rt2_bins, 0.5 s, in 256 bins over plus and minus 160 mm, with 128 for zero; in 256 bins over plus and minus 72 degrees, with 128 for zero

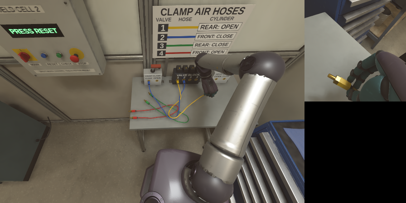R 572 -60 100, 21 -15 -97, -79 -61 -8, 6, tips 14 34 124, 24 57 125, 6 52 125, -10 40 59, -21 39 53. Base. Camera 10 171 762, 52 13 -84, 25 -97 0

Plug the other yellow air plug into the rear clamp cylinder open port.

0 160 99 128 120 121 177 255 129 134 126 127 125 127 128 126 127 127 129 127 127 129 127 128 128 128
